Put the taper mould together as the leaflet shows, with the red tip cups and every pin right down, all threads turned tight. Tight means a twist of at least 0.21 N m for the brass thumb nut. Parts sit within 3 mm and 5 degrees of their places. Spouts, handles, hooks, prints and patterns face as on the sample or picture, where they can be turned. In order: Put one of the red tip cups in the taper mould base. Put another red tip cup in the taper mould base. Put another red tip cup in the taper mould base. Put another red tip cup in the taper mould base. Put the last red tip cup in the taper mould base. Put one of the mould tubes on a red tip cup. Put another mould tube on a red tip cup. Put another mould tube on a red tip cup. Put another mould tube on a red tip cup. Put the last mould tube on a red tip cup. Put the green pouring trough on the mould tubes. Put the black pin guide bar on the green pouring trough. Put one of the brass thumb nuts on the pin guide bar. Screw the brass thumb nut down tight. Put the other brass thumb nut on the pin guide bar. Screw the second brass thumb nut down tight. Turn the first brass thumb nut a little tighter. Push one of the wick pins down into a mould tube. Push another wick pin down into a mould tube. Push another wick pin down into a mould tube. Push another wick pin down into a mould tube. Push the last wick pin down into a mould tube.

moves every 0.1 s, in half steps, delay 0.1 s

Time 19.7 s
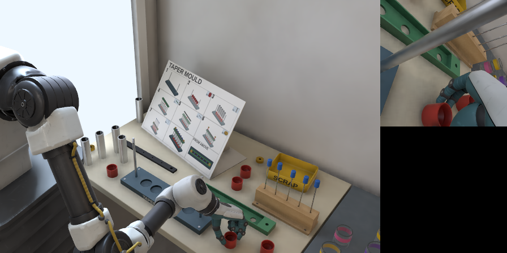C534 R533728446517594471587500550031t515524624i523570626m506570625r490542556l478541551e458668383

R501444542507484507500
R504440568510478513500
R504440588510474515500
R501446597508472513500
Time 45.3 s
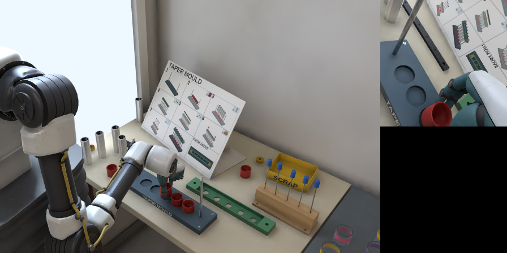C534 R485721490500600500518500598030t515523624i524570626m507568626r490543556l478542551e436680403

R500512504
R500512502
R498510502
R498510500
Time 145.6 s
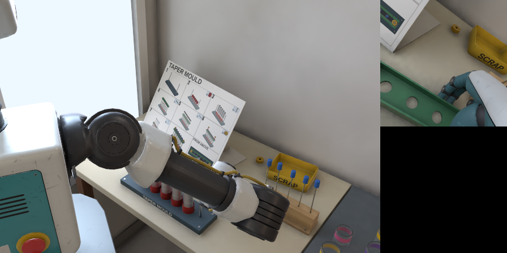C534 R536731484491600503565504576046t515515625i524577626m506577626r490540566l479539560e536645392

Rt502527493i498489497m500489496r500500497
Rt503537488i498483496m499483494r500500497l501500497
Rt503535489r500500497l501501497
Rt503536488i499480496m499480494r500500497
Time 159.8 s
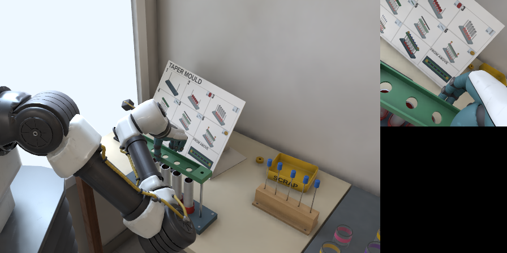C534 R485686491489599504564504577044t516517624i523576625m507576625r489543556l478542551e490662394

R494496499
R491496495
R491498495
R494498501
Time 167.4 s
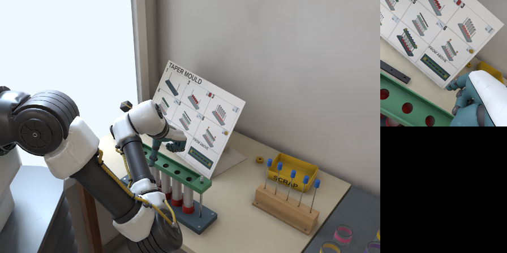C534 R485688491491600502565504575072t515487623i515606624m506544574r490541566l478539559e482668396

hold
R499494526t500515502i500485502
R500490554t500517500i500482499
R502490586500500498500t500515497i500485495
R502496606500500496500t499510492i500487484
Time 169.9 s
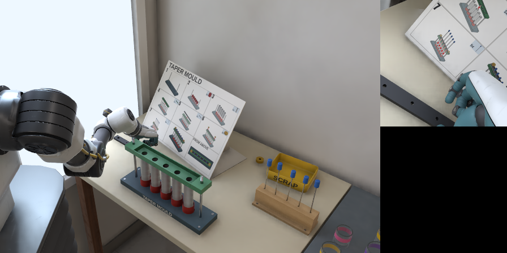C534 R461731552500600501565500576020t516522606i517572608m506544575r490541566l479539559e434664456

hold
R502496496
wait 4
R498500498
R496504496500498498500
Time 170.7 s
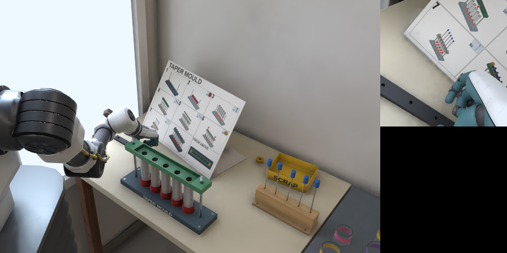C534 R462731552500600501565500576020t516522606i517572608m506544575r490541566l479539559e434664455

R496508496
R496508496
R496508496498500500500
R498508496
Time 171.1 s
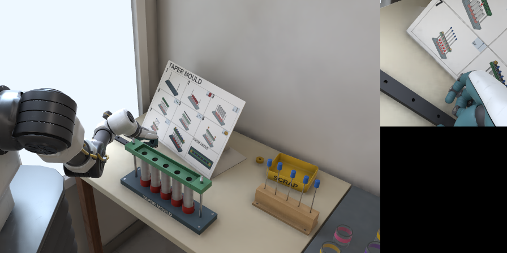C534 R461733552500600500565500576020t516522606i517572608m506544575r490541566l479539559e434664456

R498510498
R500510498
R498508498
R498508498
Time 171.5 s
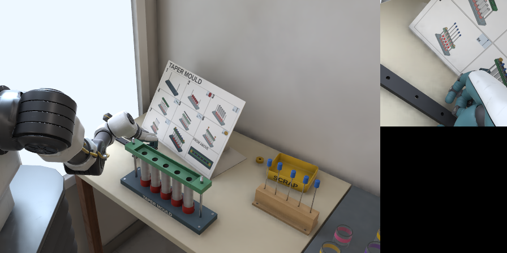C534 R461735551500600499565501576020t516522606i517572608m506544575r490541566l479539559e434663457

R498508498
R500508498
R498496498
hold
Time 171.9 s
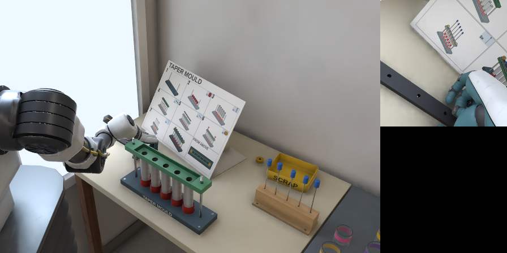C534 R461737552500600500565500576020t516522606i517571607m506544575r490541566l479539559e434662458

hold
hold
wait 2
Rt501505500i500495500
R500496498
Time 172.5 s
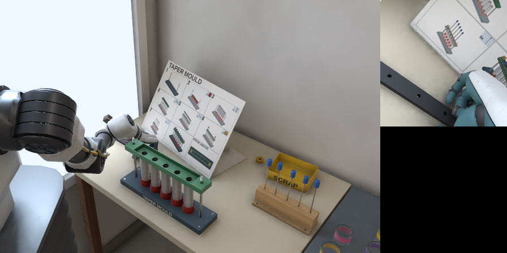C534 R461737552500600499565500576020t516522606i517571607m506544575r490541566l479539559e434662458

Ri501495500
Ri500495500
Rt500501500i500495500
Rt500502500i500495500
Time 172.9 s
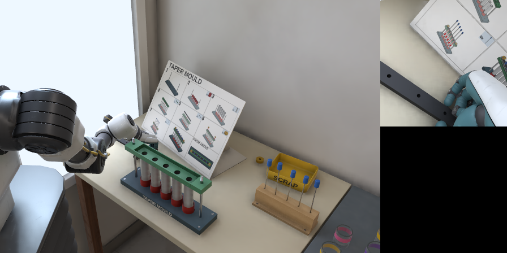C534 R461737551500600499565501576012t517527606i518565608m506544575r490541566l479539559e434662458

Rt500503500i500495500
Rt500501500i500499500
Rt500502499i500497498m500500499l500500499
Rt501505498i501495497m500500497r500500497l500500497
Rt501507497i502493496
Rm500500497r500500497
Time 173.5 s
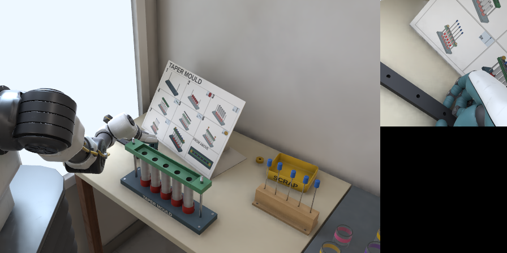C534 R461737551500600499565500576008t518529606i518562608m506544573r490541564l479539558e434662458

R498496498t500507497i501491496m500500497r500500497l501501498
Rm500500497l501501498
Rm500500497r500500497l500501498
hold
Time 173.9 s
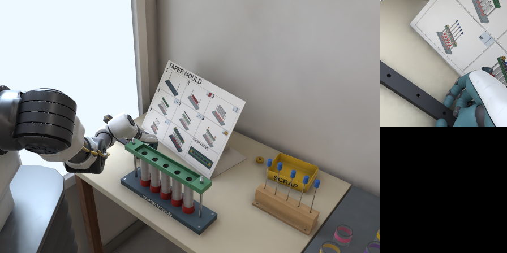C534 R461736552500600499565500576008t518530606i518563608m506544569r490541561l479540555e434662458

Rm500500497r500501497l500500498
hold
R500486496m500500497r500501498l500501498
R503466494
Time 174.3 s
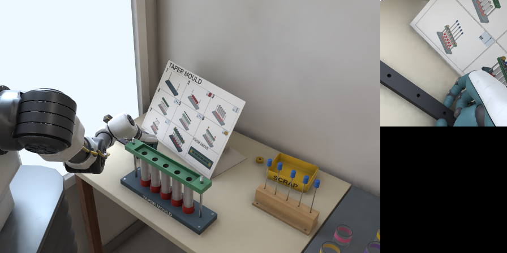C534 R461736551500600499565501576008t518530607i518563608m506544565r490541558l478541552e434663457

R516442484m500501498r500501498l500501498
R531422468
R543414455
R548408448
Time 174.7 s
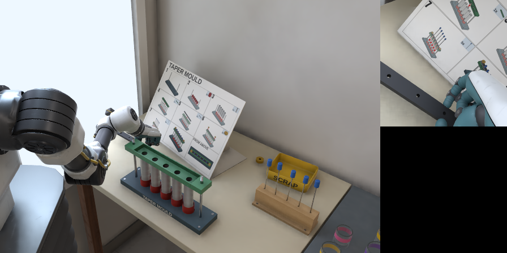C534 R466724546500600500565500576009t518530607i518563608m506545563r490542556l478542551e436669449

R552406444
R554410440
R553416434
R552420428
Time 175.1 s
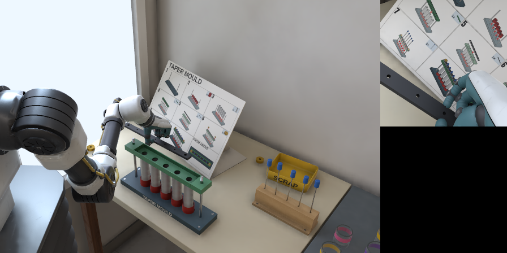C534 R477708535500600500565500576008t518530607i518563608m506545563r490542556l478542551e444674439

R547422420
R541424415
R528426410
R516428408500498500500
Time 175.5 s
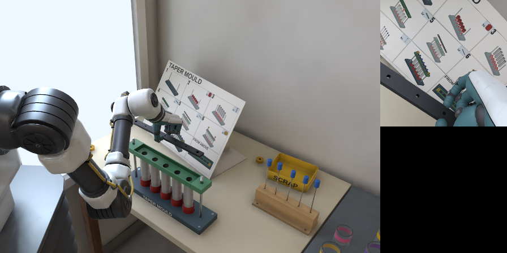C534 R485694520500600500565500576008t518530607i518563608m506545563r490542556l478542551e455676428

R505436405
R501450403
R498470410
R497486420
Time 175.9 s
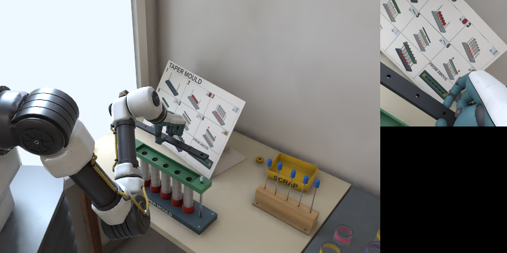C534 R486684502500600500564500577008t518530607i518563608m506545563r490542556l478542551e467676413

R495498434
R495506452
R495508470
R496508484
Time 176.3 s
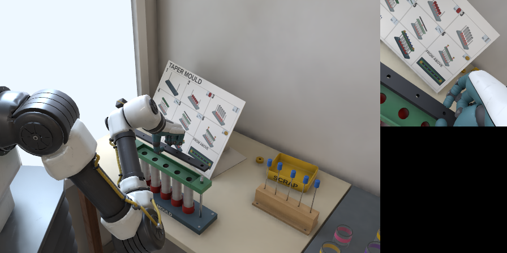C534 R485685491500600500564500577008t518530607i518563608m506545563r490542556l478542551e474673401

R497506492
R498506496
R498502498
hold
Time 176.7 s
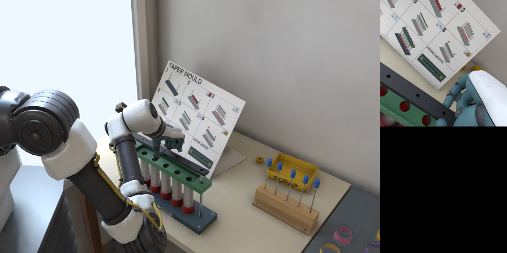C534 R485687490500600500564500577008t518530607i518563608m506545563r490542556l478542551e475673398

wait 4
R496498502
R494498505
hold
hold
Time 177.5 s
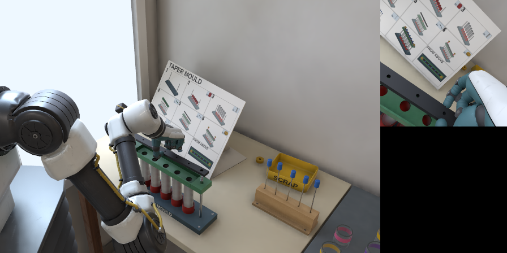C534 R485687490500600500564500577008t518530607i518563608m506545563r490542556l478542551e473674399

R498498500
hold
R498500500
R500504500500500502500
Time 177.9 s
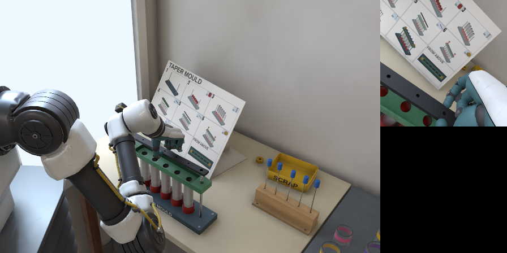C534 R485687490500600500564500577008t518530607i518563608m506545563r490542556l478542551e474673399

R500508500502500504500
R500508500503500506500
R498508498
R498508500
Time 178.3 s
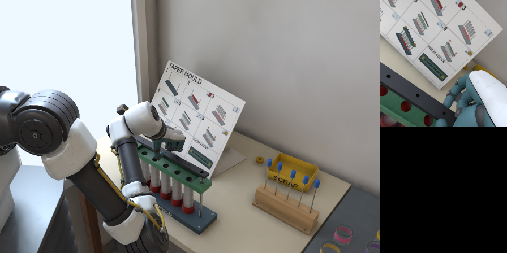C534 R485689490497600501564501577008t518530607i518563608m506545563r490542556l478542551e477671396

R496510500
R496510502
R498506500
R498502500
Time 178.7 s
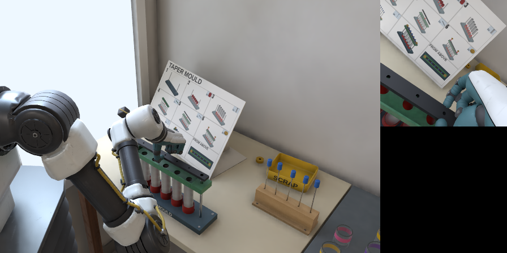C534 R485691490497600501564501577008t518530607i518563608m506545563r490542556l478542551e476672396

hold
hold
hold
R496498502
R496502502
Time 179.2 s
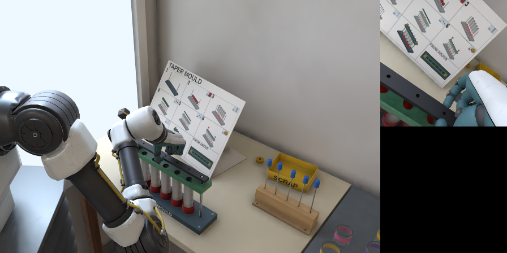C534 R485692490497600501564501577008t518530607i518563608m506545563r490542556l478542551e475672395

R496506502500498500500
R496508502
R496508500
R496504502
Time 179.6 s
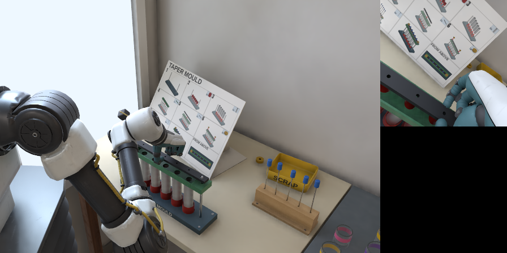C534 R485693490497600501563501577008t518530607i518563608m506545563r490542556l478542551e474673395

R498502504
R500500504
R500502500
R498502498
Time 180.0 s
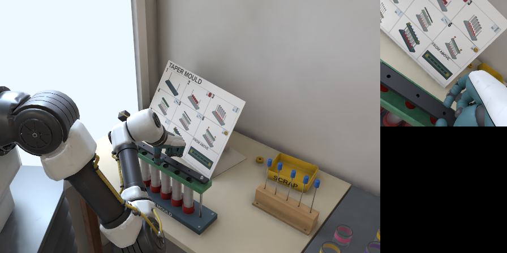C534 R485694491497600501563501577009t518530607i518563608m506545563r490542556l478542551e474673395

R496504496
R496504498
R496502502
R498502504
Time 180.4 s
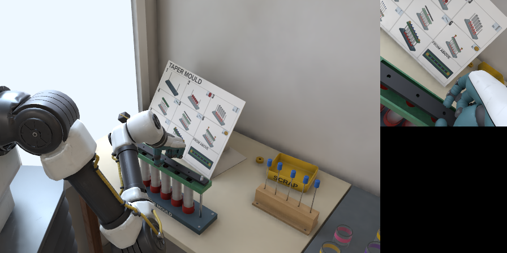C534 R485695490497600501563501577008t518530607i518563608m506545563r490542556l478542551e474673394

R498504502
R498504500
hold
hold
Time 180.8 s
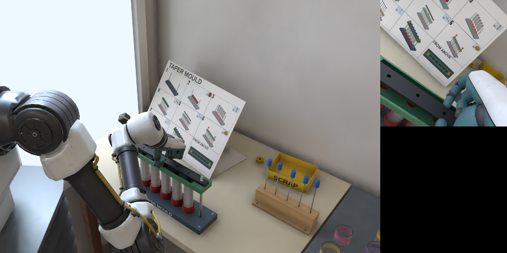C534 R485696490497600501563501577008t518530607i518563608m506545563r490542556l478542551e473673394

R498498500t499505498i501493497r500501500
R498496502t500501499i501498499r500501500
Rt500499500i500501500r500499500
Rt500496501i500504500r500499500
Rt500494501i499506500m500500501
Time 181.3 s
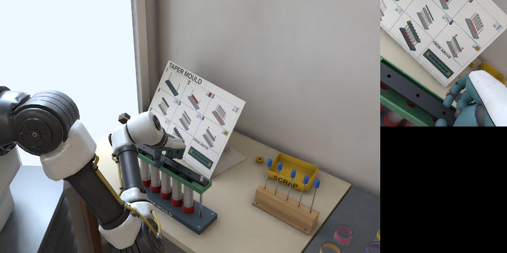C534 R485696490497600501563501577011t518528607i518565608m506545563r490542556l478542551e473673394

Rt499493500i499506499m500499505r500499502l500499501
Rt499498499i499503499m500498507r500499506l501498505
Rm500499507r500499505l500499504
R494488503m500500505l501499506
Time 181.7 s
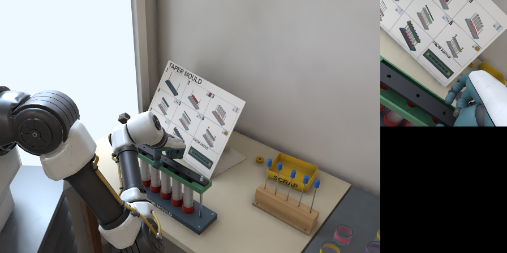C534 R485696491497600501563501577017t517524607i517570608m506543570r490541561l478540554e473673394

R493470509500498498500m500501504r500500502
R483456530500490498500t499494500i499506500r500500502l501499504
R470452558500480500500m500500501r500500502l500500502
R460456577500476500500r500500502
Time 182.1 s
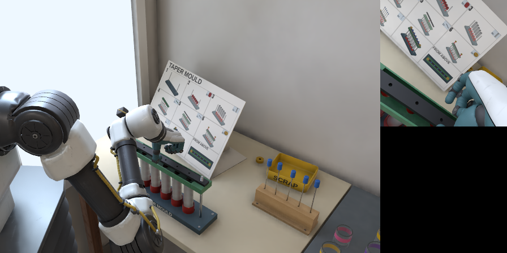C534 R483689495497600501559501581024t516520606i516574608m506544574r490541563l479539559e471675402

R459462579502478500500r500500502
R463472567502484500500r500500502
R473480547502488500500
R483488526
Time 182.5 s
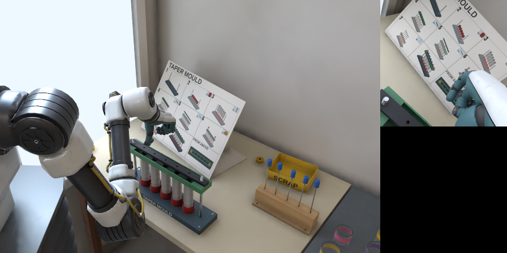C534 R476684509497600501548500587026t516518606i516576608m506543574r490541565l479539559e459678419

R491492511
hold
R498496500500500500500
hold
B500500501
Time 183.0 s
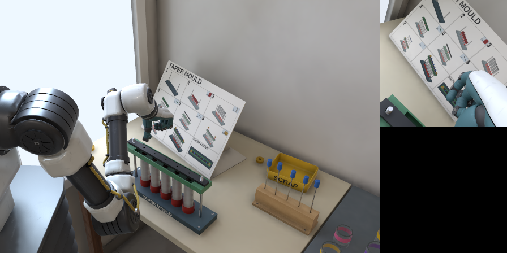C534 R475683510497600502547500588026t516518606i516576608m506543574r490541566l479539559e458678421

B499499511
B496497529
B494494546
B493493555
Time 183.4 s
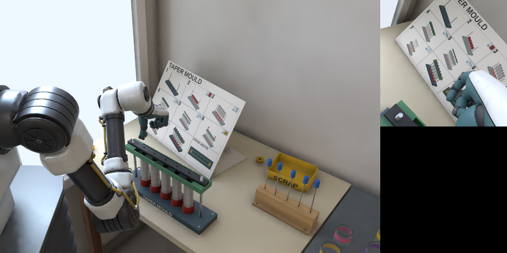C534 R468683515497600501541500591026t516518606i516576608m506543574r490541566l479539559e458678424

B493493555
R498498498 B494495546
B496497528
hold
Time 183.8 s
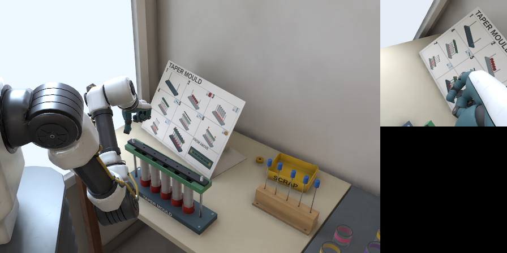C534 R456683521497600501529500596026t516518606i516576608m506543574r490541566l479539559e456678430

hold
hold
hold
hold
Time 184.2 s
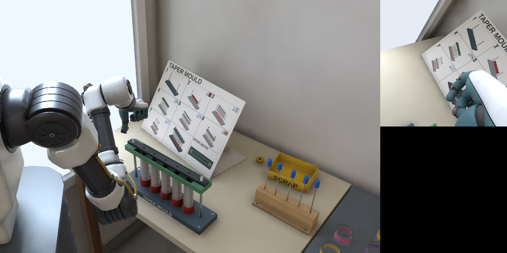C534 R455683521497600501529500596026t516518606i516576608m506543574r490541566l479539559e456678430

hold
hold
hold
R489496505500496500500
R478502515500492500500
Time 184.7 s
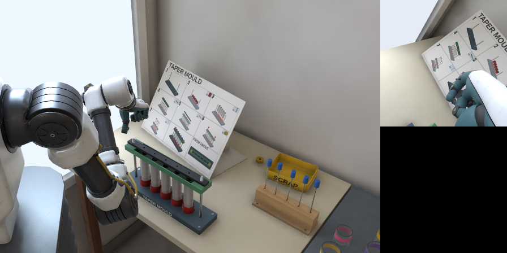C534 R455683521497600501529500596026t516518606i516576608m506543574r490541566l479539559e456678430

R457526533500486498500
R439556547500482498500
R426574557500480498500
R424578559502478498500
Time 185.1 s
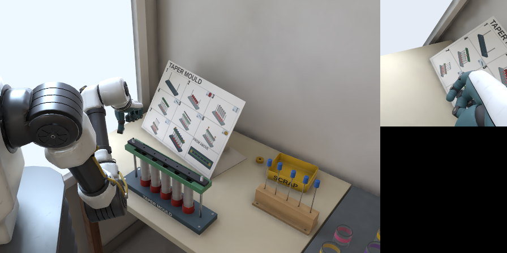C534 R447690528497600500519500598026t516518606i516576608m506543574r490541566l479539559e443679434

R424578559502478498500
R426582557502478498500
R426580559502480498500
R424580559502480498500
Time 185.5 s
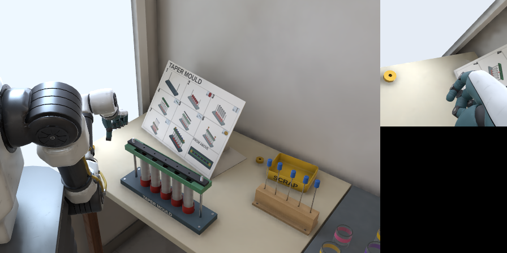C534 R433706539499600500505500600026t516518606i516576608m506543574r490541566l479539559e431677439

R424576559502480500500
R424574559502480500500
R432564554502480498500
R439554547502484498500
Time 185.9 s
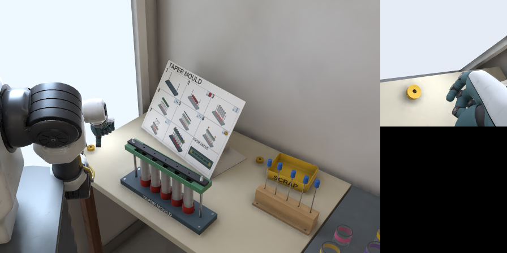C534 R418721551499600500492500600026t516518606i516576608m506543574r490541566l479539559e424671449

R454538535502488500500
R466526524502492500500
R483510512
hold
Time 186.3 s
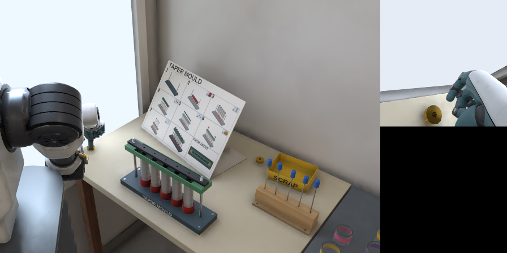C534 R410729558500600500484500599026t516518606i516576608m506543574r490541566l479539559e420665456

hold
hold
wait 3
R502496496
hold
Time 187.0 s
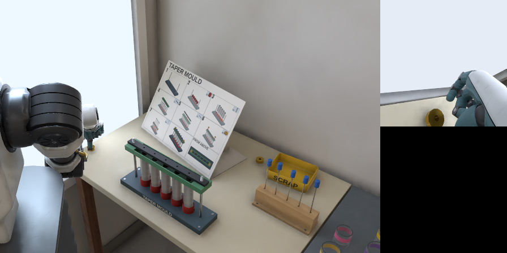C534 R410729558500600500484500599026t516518606i516576608m506543574r490541566l479539559e421666456

hold
hold
R498512498
R498528498t501502500i500499500
R500536496498500500500i500497499
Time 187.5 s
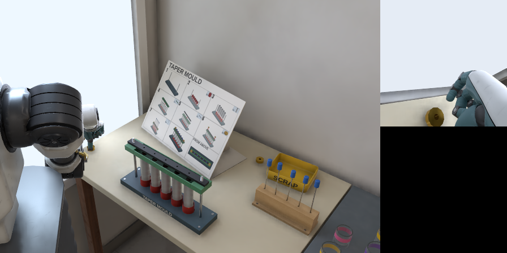C534 R410730558500600500484500599026t516518606i516576608m506543574r490541566l479539559e421665456

R500530498t501503500i501497500
R500518498t500501500i500498500
R498506498t500501500
Ri500498500
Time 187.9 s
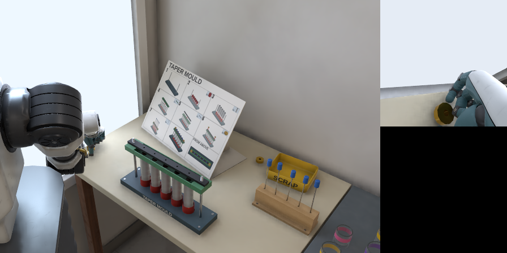C534 R410736558500600499484501599022t517521606i517573607m506543574r490541566l479539559e421664458

Rt500503500i500496500
Rt501512500i501488501
hold
Rt500506500i500500499
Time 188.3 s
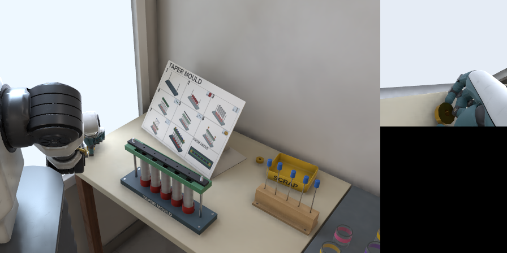C534 R410736558500600500484500599014t517526607i517567609m506543574r490541566l479539559e421664458

Rt500498498i501498497
Rt500500497i501495496m500500497r500500497l500500498
Rt500502498i501492497l501500497
Ri501495498m500500497r500500497
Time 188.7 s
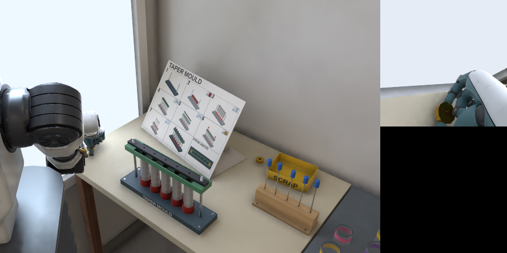C534 R410736557500600499484501599015t517525606i517566607m506543572r490541564l479539558e421664458

Rt501506498i501494498m500500497r500500497l501501498
Rm500500497l500500498
Rt501504499i501494499m500500497r500500497l500500498
Rt500502499i501496499m500500497l500500498
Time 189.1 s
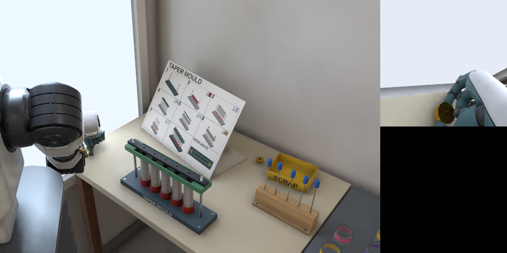C534 R410736558500600499484501599013t518526606i517566607m506544568r491540561l479540555e421664458

R502486496t499501499m500500497r499501498l500501498
R507468491500502500500t499501499i500496499m500501499
R520446480502508500500
R536430466500516500500r500501500
